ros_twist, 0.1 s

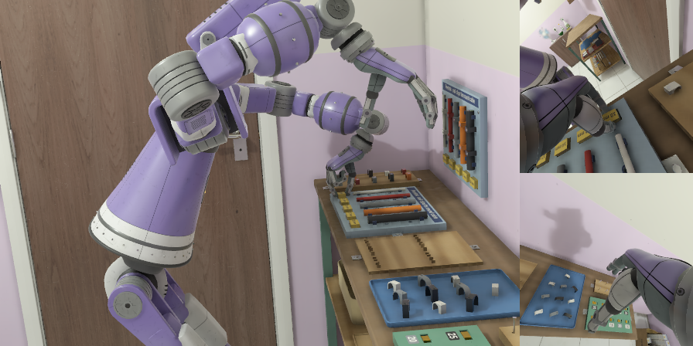R 422 -414 359, 0 0 -100, 96 -29 0, 96, tips 15 -12 123, 21 106 124, 4 106 125, -13 107 122. L 407 347 16, 0 0 -100, 100 0 0, 10, tips 15 -30 125, 15 -64 126, 6 -45 63, -10 -42 56. Base. Camera 154 -1756 626, 1 97 -25, 100 -3 -8

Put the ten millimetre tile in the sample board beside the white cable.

right_twist: {linear: {x: 0.000, y: 0.000, z: 0.000}, angular: {x: 0.00, y: 0.00, z: 0.00}}
right_gripper: {position: 0.096}
right_thumb: {thumb_x: 0.000, thumb_y: 0.000, thumb_z: 0.000}
right_index: {index_x: 0.000, index_y: 0.000, index_z: 0.000}
right_middle: {middle_x: 0.000, middle_y: 0.000, middle_z: 0.000}
right_ring: {ring_x: 0.000, ring_y: 0.000, ring_z: 0.000}
left_twist: {linear: {x: 0.000, y: 0.000, z: 0.000}, angular: {x: 0.00, y: 0.00, z: 0.00}}
left_gripper: {position: 0.014}
left_thumb: {thumb_x: 0.000, thumb_y: 0.016, thumb_z: 0.000}
left_index: {index_x: 0.000, index_y: 0.000, index_z: 0.000}
left_middle: {middle_x: 0.000, middle_y: 0.000, middle_z: 0.011}
left_ring: {ring_x: 0.000, ring_y: 0.000, ring_z: 0.000}
cmd_vel: {linear: {x: 0.000, y: 0.000}, angular: {z: 0.00}}
